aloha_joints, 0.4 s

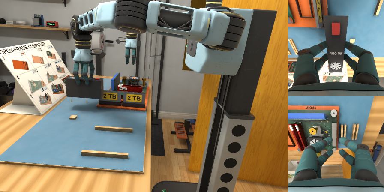R joints 94 79 -92 121 -89 91 -47, 400 -323 170, 0 0 -100, -2 -100 0, 15, tips 19 -16 131, 19 16 131, -19 15 131, -19 -16 131. L joints 98 13 -106 66 103 -80 -40, 558 53 150, 0 0 -100, 1 100 0, 33, tips 19 24 130, 19 -25 130, -19 -25 131, -19 24 130. Torso joints 745. Base. Camera 291 857 396, 1 -94 -35, -100 -4 6
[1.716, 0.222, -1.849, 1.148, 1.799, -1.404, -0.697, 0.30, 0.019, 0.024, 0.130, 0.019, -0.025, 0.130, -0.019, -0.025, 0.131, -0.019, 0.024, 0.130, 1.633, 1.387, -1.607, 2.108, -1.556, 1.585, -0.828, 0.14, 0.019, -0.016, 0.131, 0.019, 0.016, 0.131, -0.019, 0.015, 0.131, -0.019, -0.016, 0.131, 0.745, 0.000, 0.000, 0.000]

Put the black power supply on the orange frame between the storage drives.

[1.819, 0.184, -1.796, 1.370, 1.843, -1.448, -0.452, 0.17, 0.019, -0.008, 0.114, 0.019, 0.021, 0.102, -0.019, 0.022, 0.100, -0.019, -0.021, 0.102, 1.632, 1.389, -1.607, 2.110, -1.557, 1.584, -0.827, 0.13, 0.019, -0.016, 0.131, 0.019, 0.016, 0.131, -0.019, 0.016, 0.131, -0.019, -0.016, 0.131, 0.745, 0.000, 0.000, 0.000]
